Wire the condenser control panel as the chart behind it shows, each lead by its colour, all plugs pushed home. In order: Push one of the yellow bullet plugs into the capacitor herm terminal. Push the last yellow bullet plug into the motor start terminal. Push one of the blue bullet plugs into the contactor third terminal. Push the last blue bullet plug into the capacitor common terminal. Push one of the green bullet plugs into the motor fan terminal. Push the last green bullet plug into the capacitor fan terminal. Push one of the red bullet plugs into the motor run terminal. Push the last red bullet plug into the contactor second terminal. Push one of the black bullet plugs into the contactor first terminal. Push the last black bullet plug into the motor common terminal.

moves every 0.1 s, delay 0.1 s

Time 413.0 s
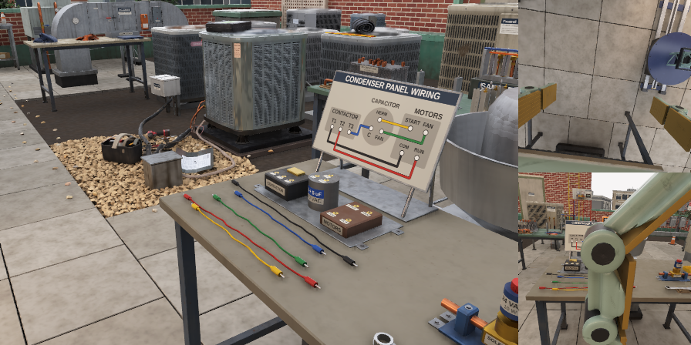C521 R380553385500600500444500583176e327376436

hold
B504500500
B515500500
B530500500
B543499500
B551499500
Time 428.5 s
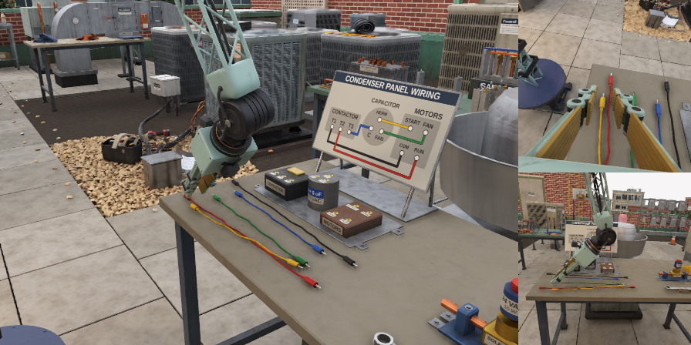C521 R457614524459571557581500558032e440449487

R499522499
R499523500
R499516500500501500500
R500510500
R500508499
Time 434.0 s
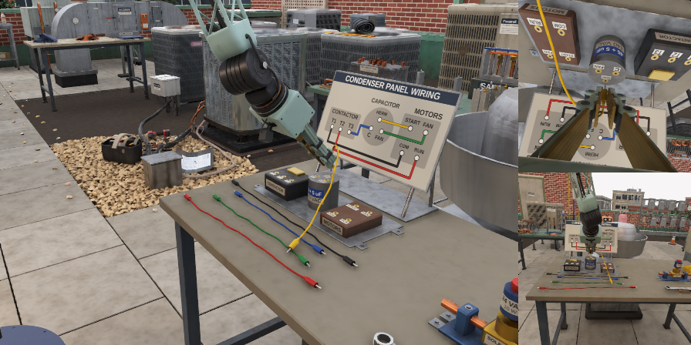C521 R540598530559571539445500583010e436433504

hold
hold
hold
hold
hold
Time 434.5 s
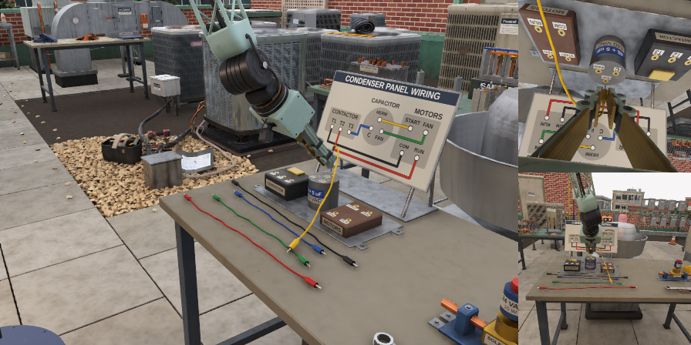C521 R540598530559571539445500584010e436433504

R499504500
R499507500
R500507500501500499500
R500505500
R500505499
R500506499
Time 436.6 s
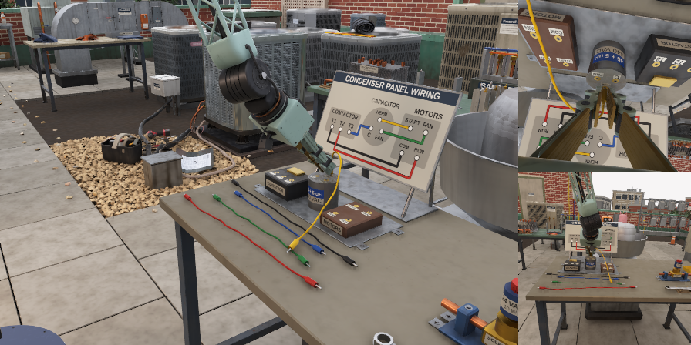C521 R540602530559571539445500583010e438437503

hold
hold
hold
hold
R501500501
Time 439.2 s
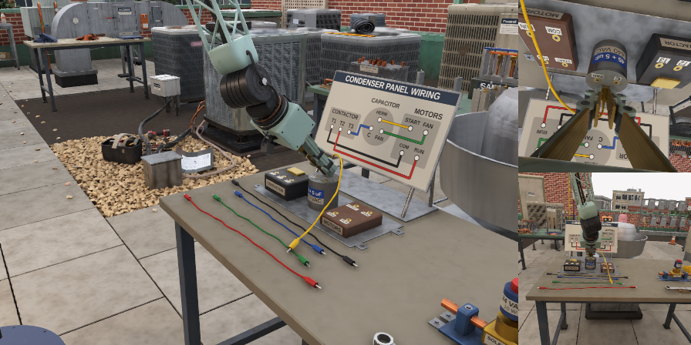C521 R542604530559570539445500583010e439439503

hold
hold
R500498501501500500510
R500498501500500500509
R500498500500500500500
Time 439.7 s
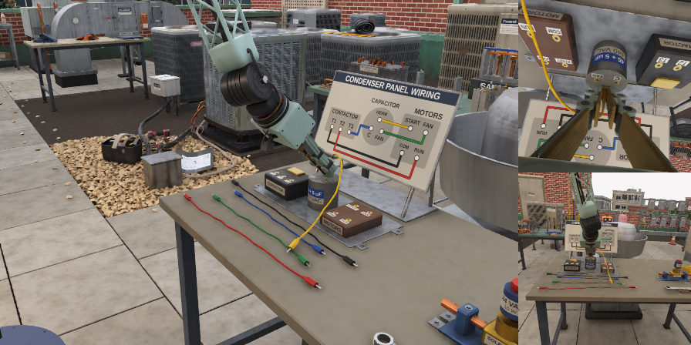C521 R542604530559571539445500584013e439439504

hold
hold
hold
hold
hold
R491492492496500501500
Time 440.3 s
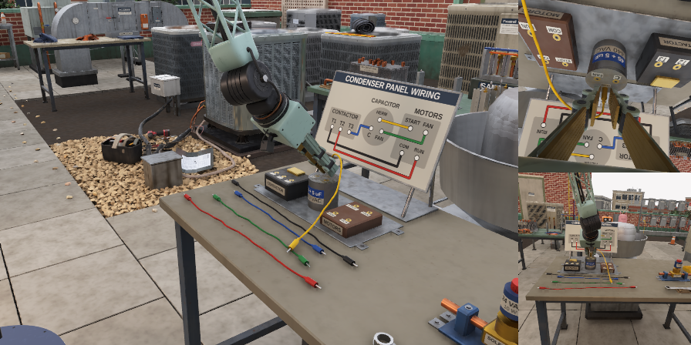C521 R542604530559571539445500584020e438438504

R482484484491501503500
R479482478486501504500
R481490476483500505512
R483496474481500507500
R484497473481500508500
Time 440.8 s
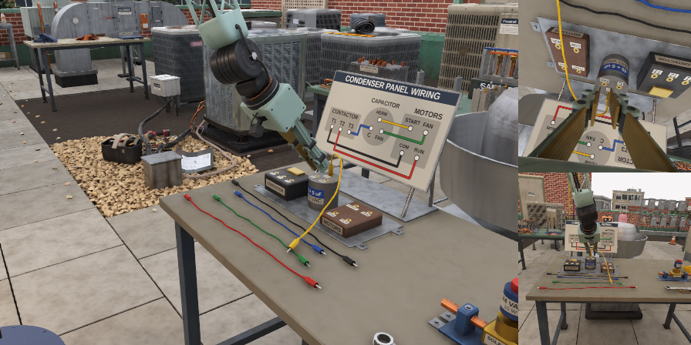C521 R534598522556579525445513583020e432426506

R486499473481500509500
R486503471481500510500
R487504471481500510500
R488505470482500511500
R488507470483500513500
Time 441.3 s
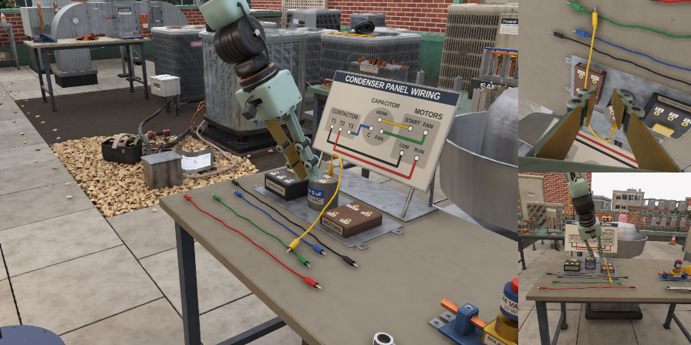C521 R525598506543590499441530575032e428420511

R489508470484500514500
R490509470485500515500
R491511470486501516500
R492513472488501517500
R494514474489500517500
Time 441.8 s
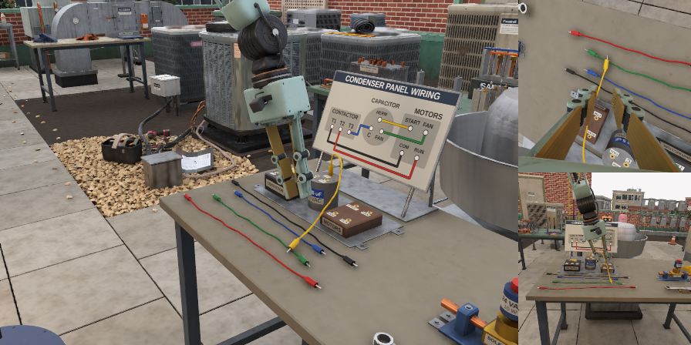C521 R519602490520595475432531566032e433427514

R495514475490500518500
R496515478492501519500
R498515482495501519500
R499515486497501518500
R500512491499500515500
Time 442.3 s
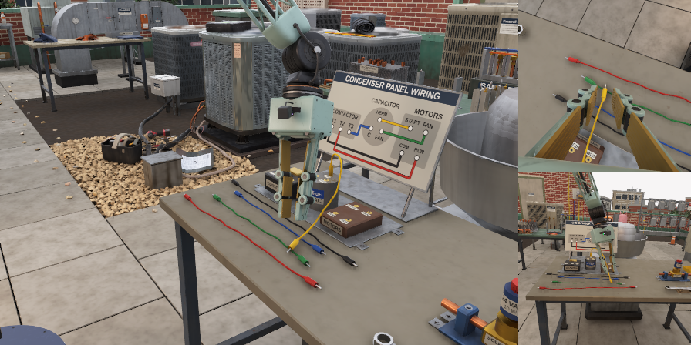C521 R516609478487592464424514563032e443448512

R501510496500500512500
R501505499500500507500
hold
hold
hold
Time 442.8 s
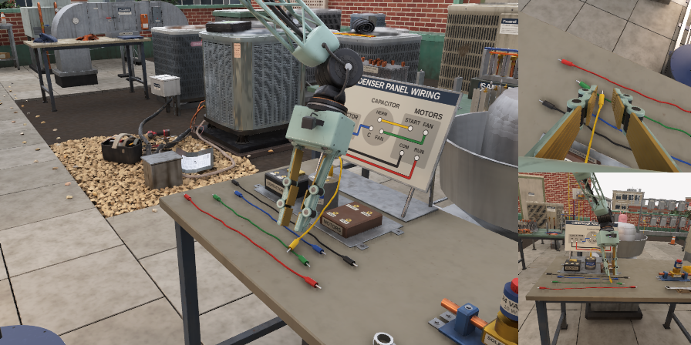C521 R516613476470589465423499563032e449464511

hold
hold
R502511500499499500494
R504521500499498501500
R505524502
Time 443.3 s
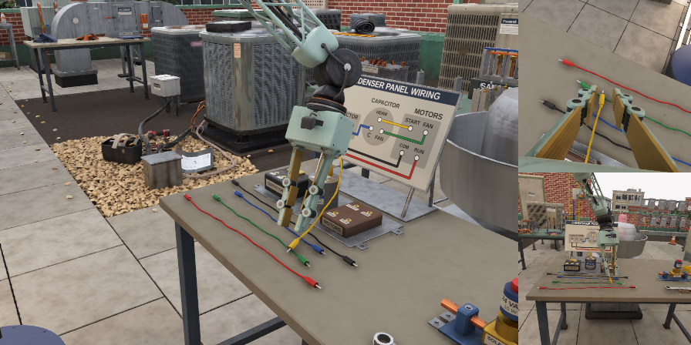C521 R517615475471589464422500563031e450465511

R504517503
R502511503
R502506501
hold
R500501501
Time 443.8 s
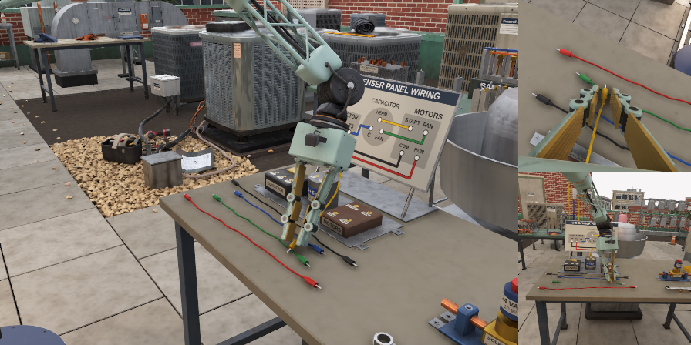C521 R518623476470588463422500562026e452474512

hold
R500500500500500500474
hold
hold
hold
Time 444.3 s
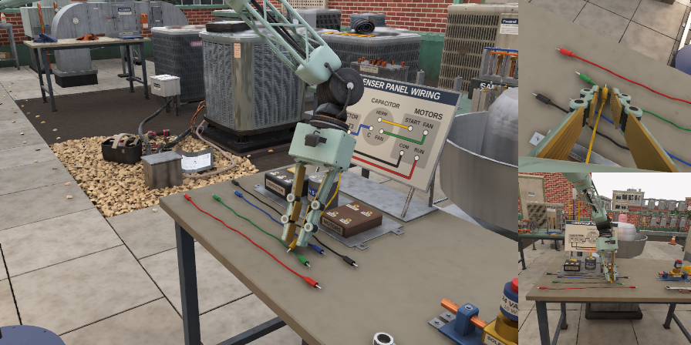C521 R518623477470588463421500562023e452474512

hold
hold
hold
hold
R502489503498499495500
R505479506496499490500
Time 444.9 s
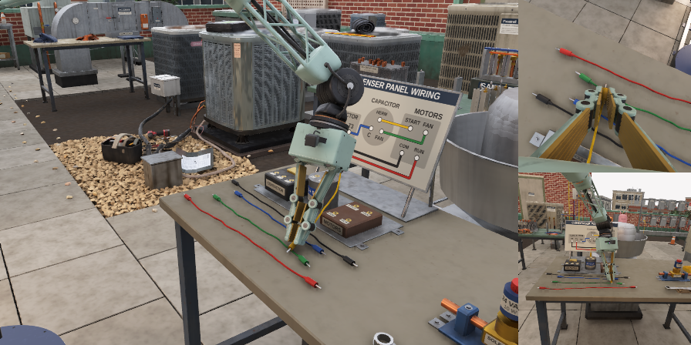C521 R519623476471588462421501562010e452474512

R508473511496498486500
R511478513498497484500
R514482515500498482500
R517483517502498482500
R518486518505498483500
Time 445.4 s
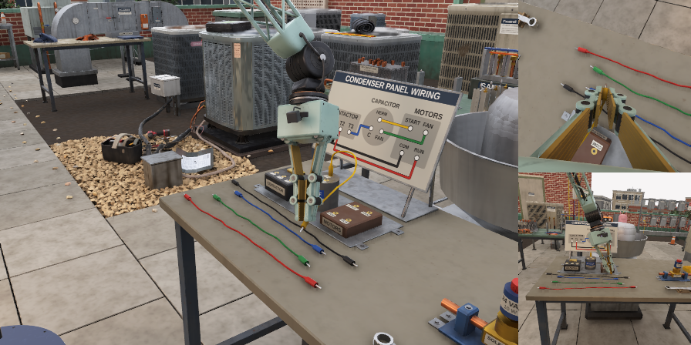C521 R524612483499590457423527559010e445451519

R519488519507498483500
R519490519509499483500
R520491519510499484500
R521493518512499485500
R521494517514499486500
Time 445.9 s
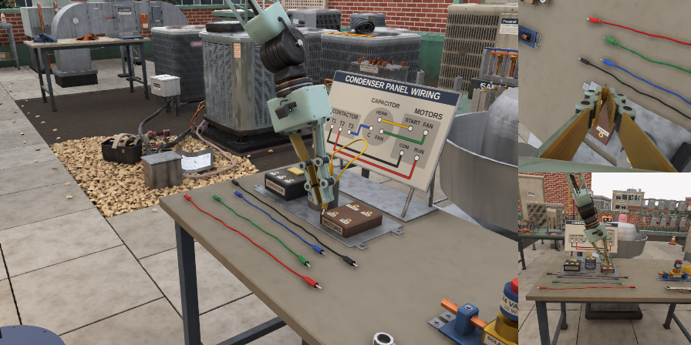C521 R535606494528591469433542561010e439437520

R520497516515499487500
R520498516516499488500
R519499515517500489500
R519500513517500490500
R517502512518499491500
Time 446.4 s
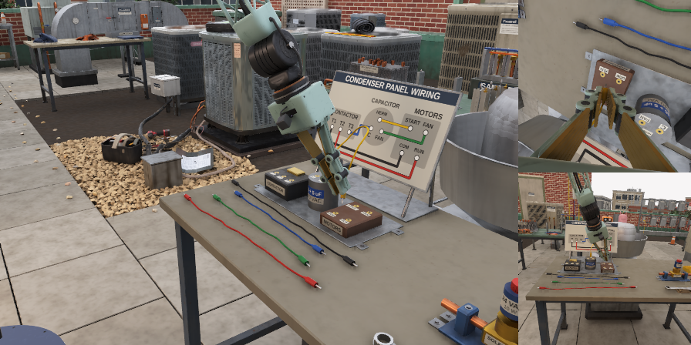C521 R546604503547588493442537573010e437434514

R516504510519499492500
R513505509520499494500
R511507507520499495500
R510508504520499496500
R509509501519499497500
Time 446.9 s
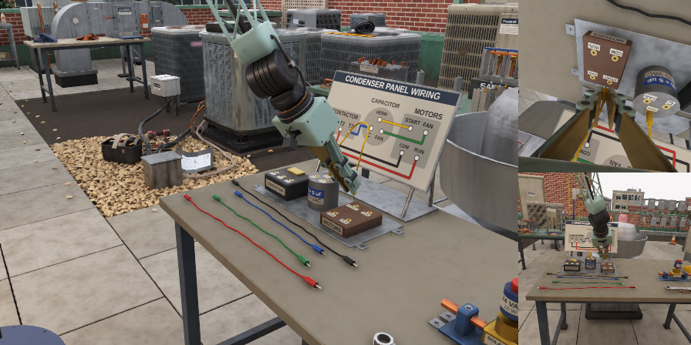C521 R553607509557580520446518582010e439440502

R505509500517499498500
R503507498513499499500
R502504497507499499500
hold
hold
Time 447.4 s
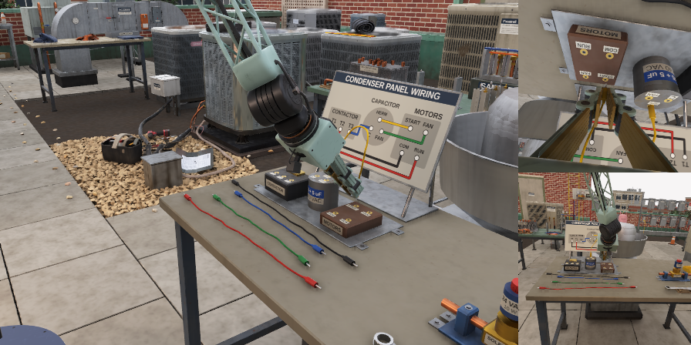C521 R555610509558572538445500583010e442450490

hold
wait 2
R501500499
hold
R501500500
hold
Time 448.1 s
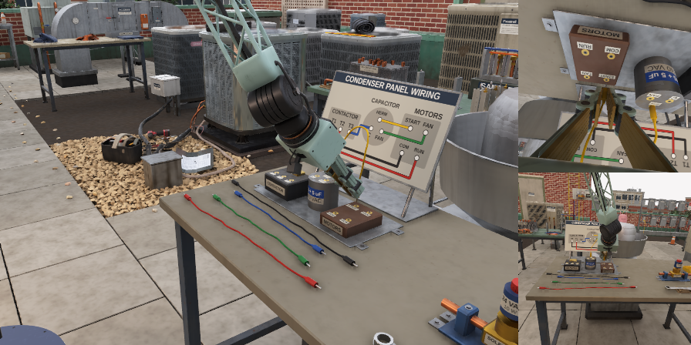C521 R555610509558572538445500583010e442450490

hold
hold
R500503500499500502500
R500506500498500503500
R500506500
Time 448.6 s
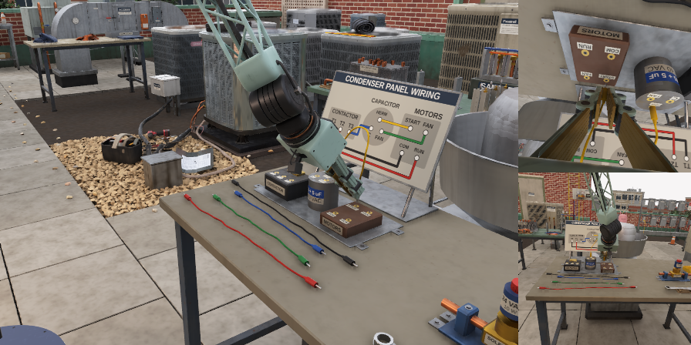C521 R555611509557573538445500583010e442451490

R500505500
R500505500500501500500
R500505500
hold
hold
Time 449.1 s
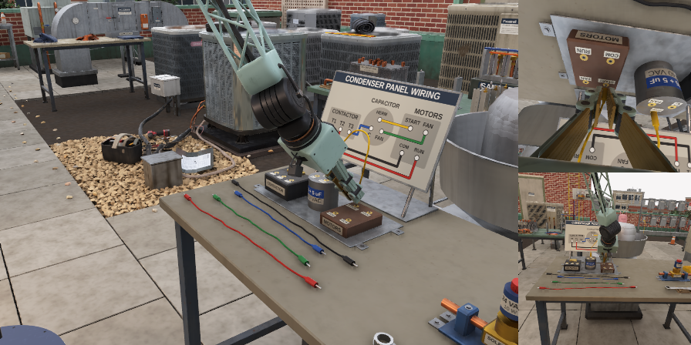C521 R555613509556574537445500584010e443452491

R500508500
R500513500
R500515500
R499514499
R499514500
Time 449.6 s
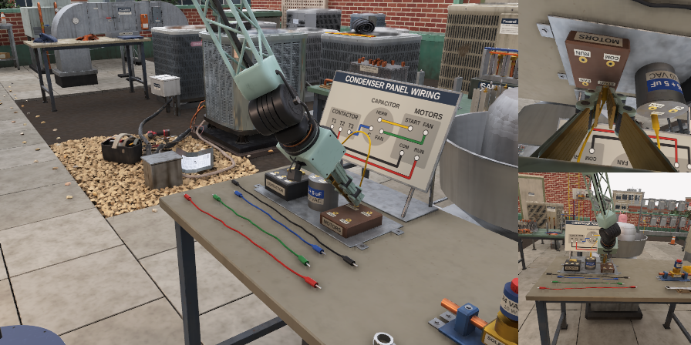C521 R555615509558573537445500584011e443455490

hold
hold
R500505500
R500499500
R500498500
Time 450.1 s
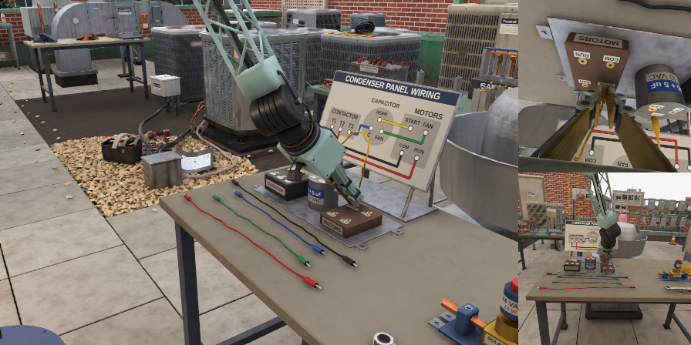C521 R555615509556574537445500584010e444455490

hold
hold
R500496499
R500494499
R501493500
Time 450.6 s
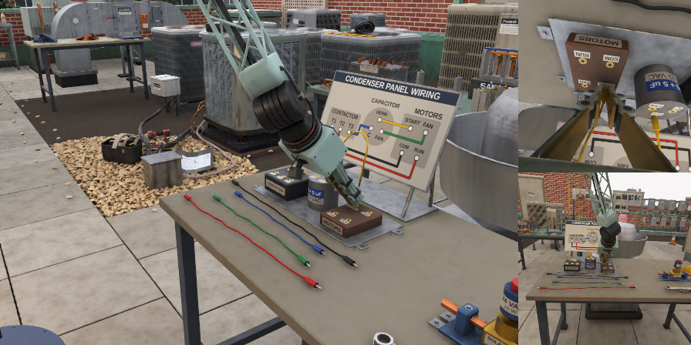C521 R555615509555575537445500583010e443454491

R501491500
hold
R499499499
R499505500
R500506500
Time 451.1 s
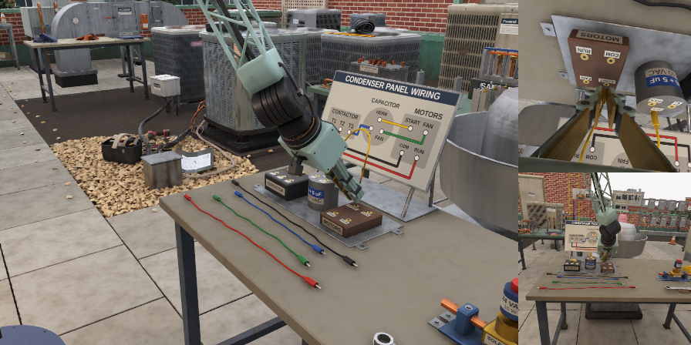C521 R555613509556574536445500584010e443452491

hold
R500503500500500500500
hold
hold
R500509500
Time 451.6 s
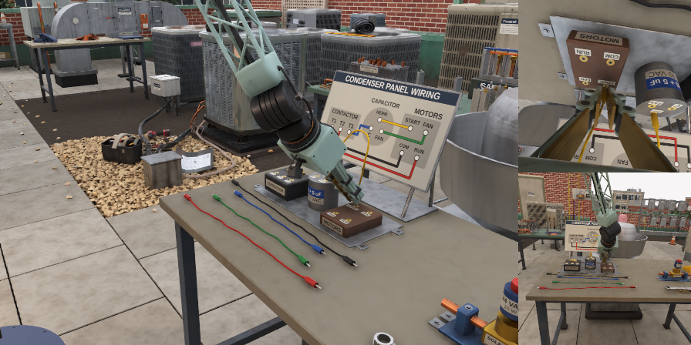C521 R555614509556574537445500584010e443453490

R500515500
R500518500
R499518499
R500518500
hold
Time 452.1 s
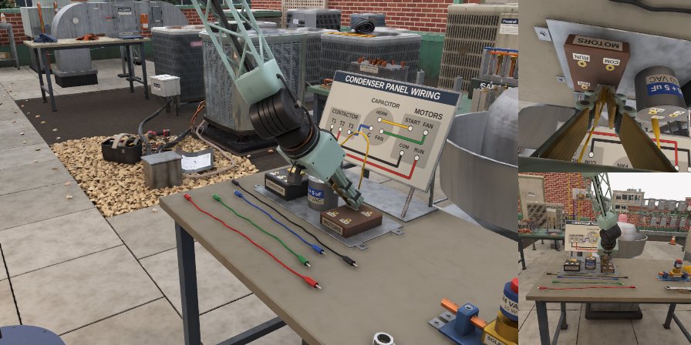C521 R555617509557573538445500583011e444456490

hold
hold
R500505500
R500499500
R500498500
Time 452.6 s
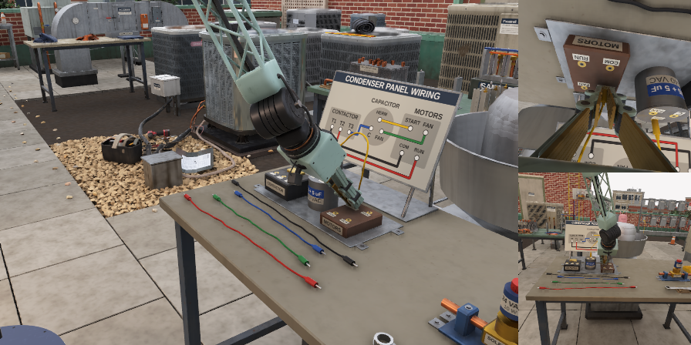C521 R555617509556574537445500583010e444456490

hold
hold
R500498499500500500510
R500498499500499500509
R500498500500500500500
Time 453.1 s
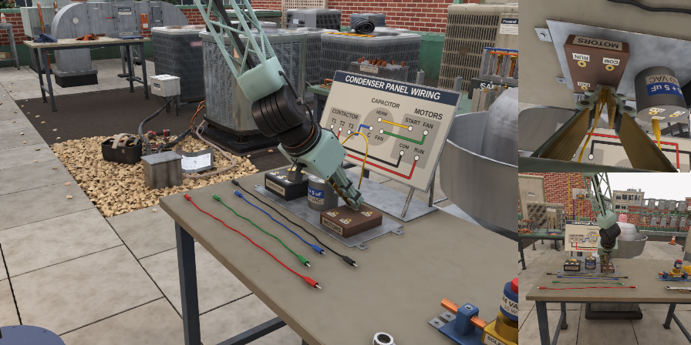C521 R555617509556574537445500584016e444455491

hold
R500501502501500499500
R500499501503500496500
R501499500503500496500
hold
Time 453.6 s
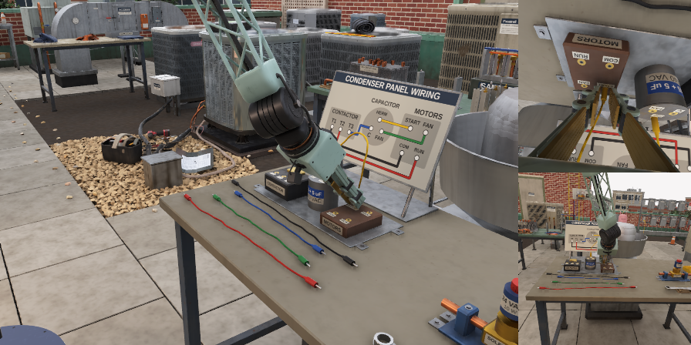C521 R555616509558572538445500584020e444455490

hold
hold
R500500500500500499480
hold
R500500500500500500500
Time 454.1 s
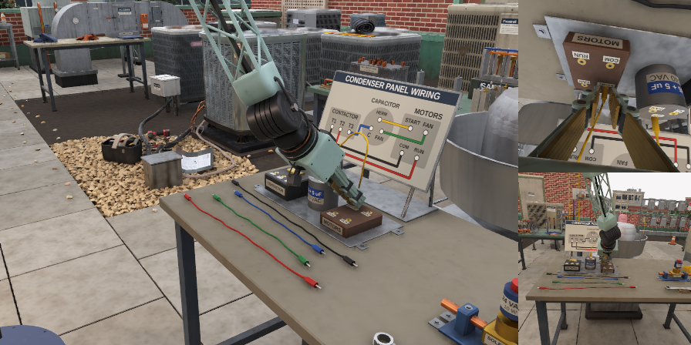C521 R555616509559571539445500584020e444456489

hold
hold
hold
hold
hold
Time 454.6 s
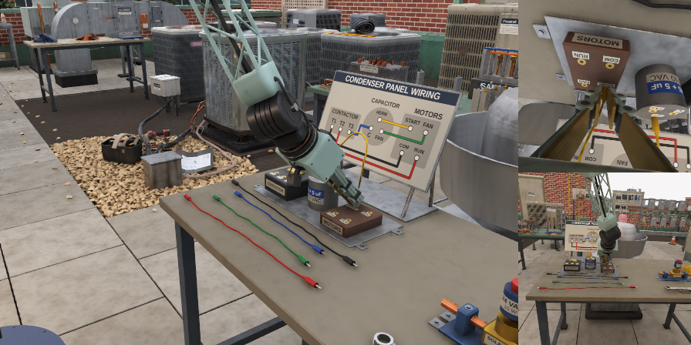C521 R555616509559571539445500584010e444456489

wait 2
R500503500
R500507500
R500512500
R500516500
hold
R500513500
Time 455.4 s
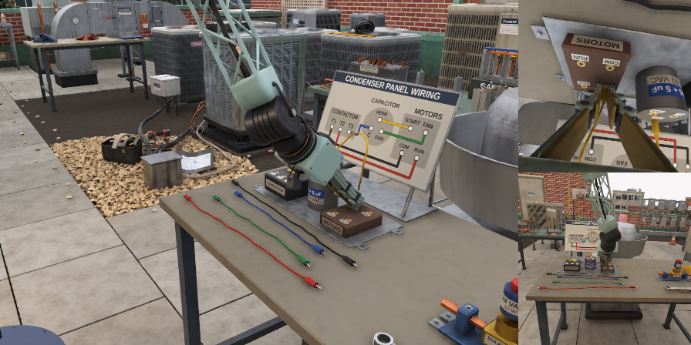C521 R555617509560569540445500583011e444458488

hold
hold
R500505500
R499499500
R499498500
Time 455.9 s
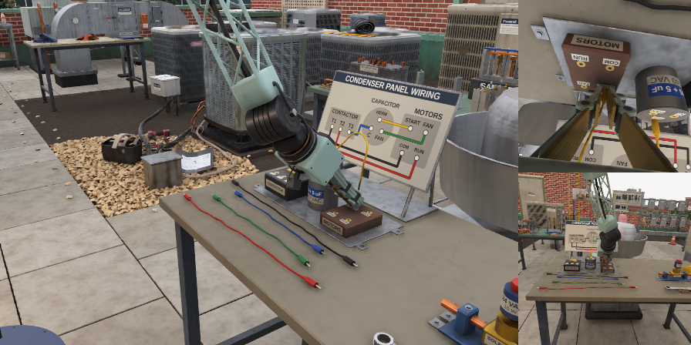C521 R556617509560570540445500583010e444458489

hold
R500498500
hold
hold
R499498500500500499510
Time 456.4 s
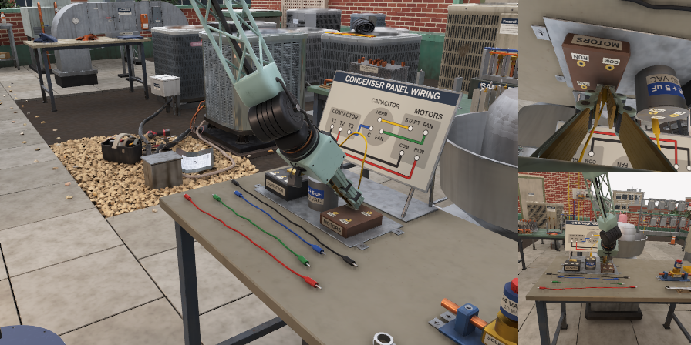C521 R556617509558572539444499583010e444457489

R499498500500501498509
hold
hold
hold
hold
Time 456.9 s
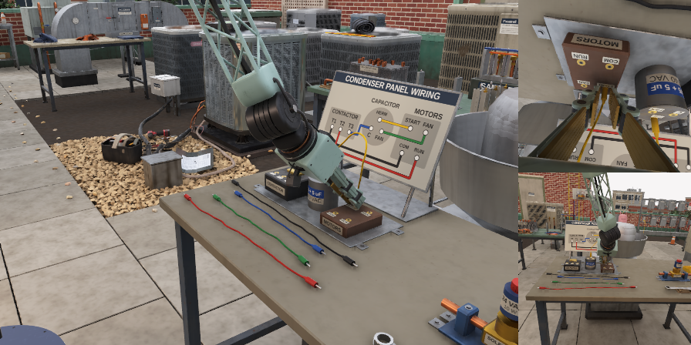C521 R555616510559571539445500584020e444456489

hold
R492487498499503502500
R484473497498506503500
R475466500497510506500
R471473505495514509512
R469479510494515510500
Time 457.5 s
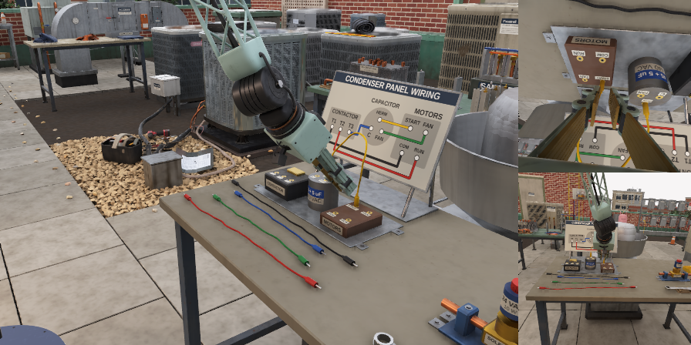C521 R548606509559575530455500589020e439443493

R467484513494516511500
R467490514494516512500
R467493517494515513500
R468496517495514512500
R470498516496513512500
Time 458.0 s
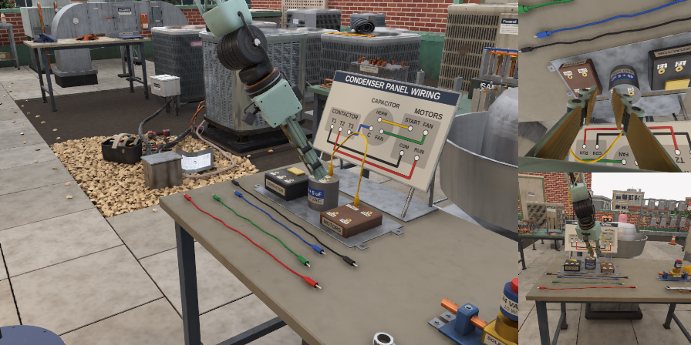C521 R531598516550586507482502598032e431424511

R467501518496513512500
R466502520497514513500
R466506521498515514500
R469507520500515514500
R471507519501514514500
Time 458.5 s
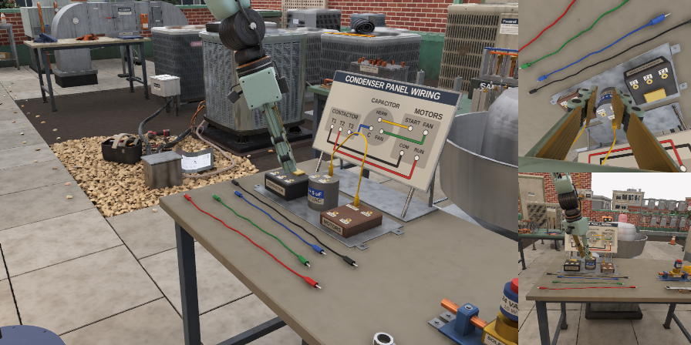C521 R514598526530595493507505600032e427418527

R473506518502514515500
R475507517503514515500
R477509516504514514500
R479509515506513513500
R481508514507513513500
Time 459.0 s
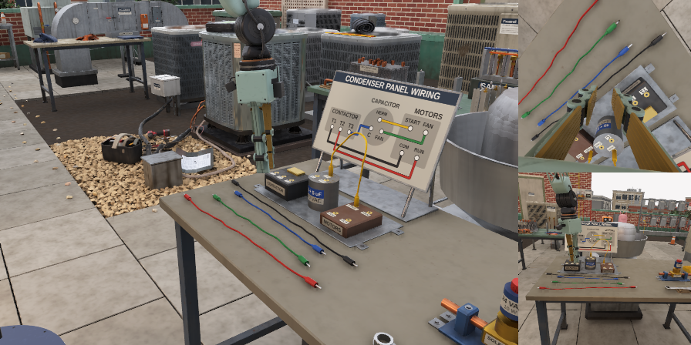C521 R501602535505600493532505595032e428421533

R482508512508513513500
R485509511508513513500
R487509509509513513500
R488509508510513513500
R489509506511513512500
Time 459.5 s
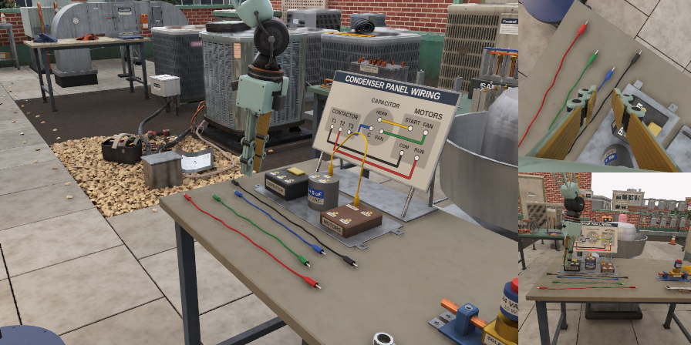C521 R492606541482598508553503585032e434429530

R490509506511513511500
R492509505511512511500
R494508503512512511500
R494509502513512511500
R495508501513512510500
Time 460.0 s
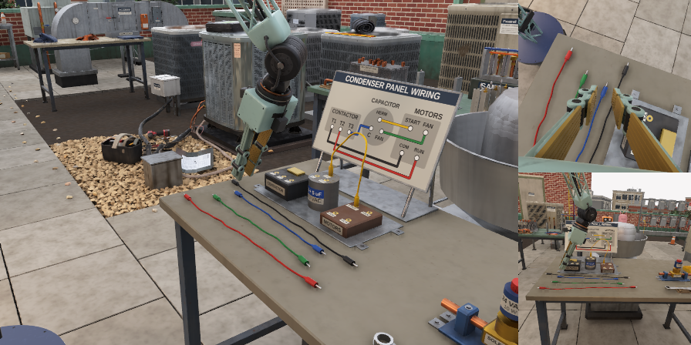C521 R487610544468589531571501571032e440441520

R497508501513512510500
R498508499514512510500
R499507498513511508500
R499506499511509507500
R500503499507506504500
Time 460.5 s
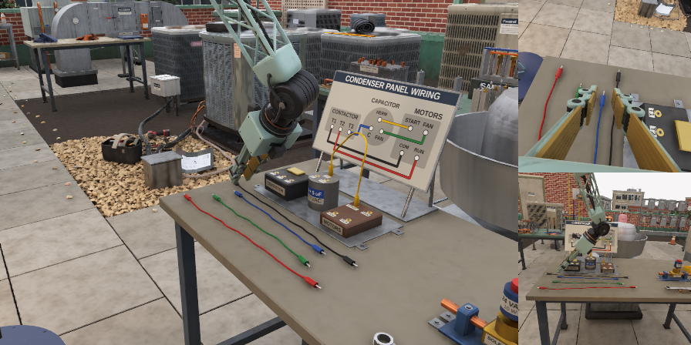C521 R486614544463574556584500555032e446456505

hold
hold
hold
hold
hold
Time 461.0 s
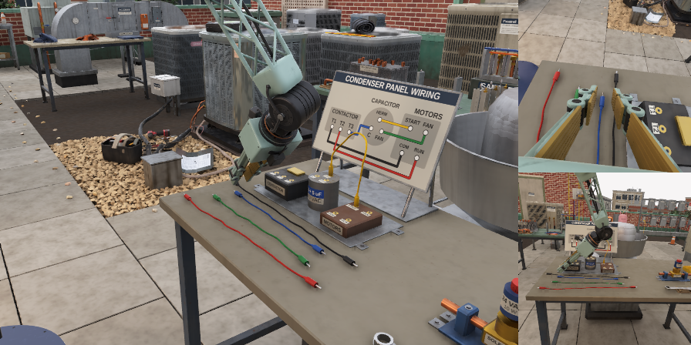C521 R486614544463571561586500552032e447460501

R500501500
R499501500
hold
hold
R499512500500500500494
R499524501
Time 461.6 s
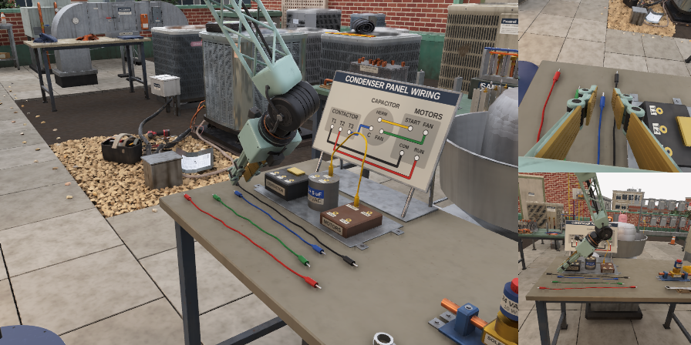C521 R486615544464571561586500552032e447460501

R500526501
R500519500
R500512500
R500506500
R500502500
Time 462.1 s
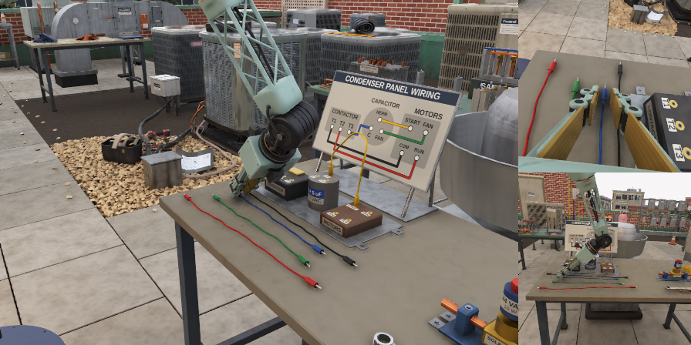C521 R486625544463570561585500552026e450469501

R500502500499501500490
R500502500500501500490
R500502500500500500490
R500501500500500500480
R500501501
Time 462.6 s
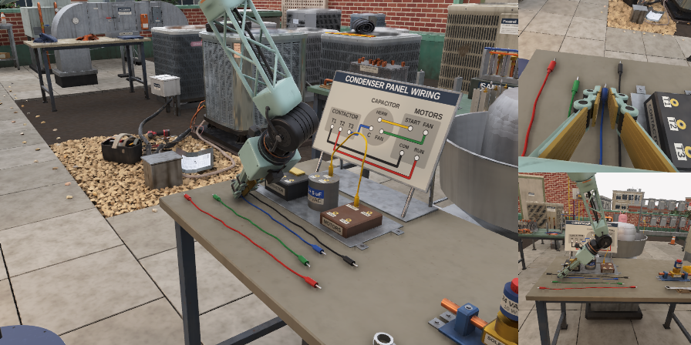C521 R486626544463570561586500552016e450469501

hold
hold
hold
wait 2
R500492501496497497500
R502484501493494493500
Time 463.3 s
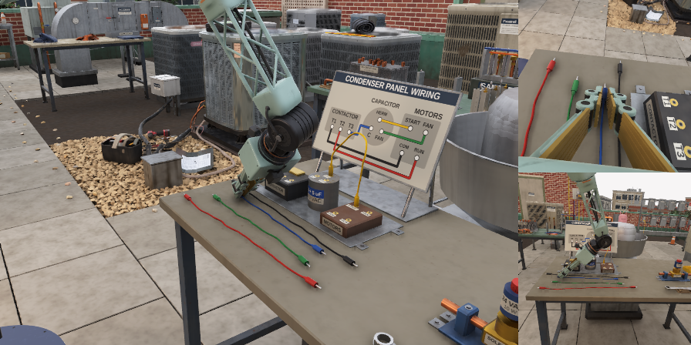C521 R486626544464570561586500551010e450469501

R503481502490491490500
R504484502489489489500
R505485502488487489500
R506486501488487488500
R506488502489488488500
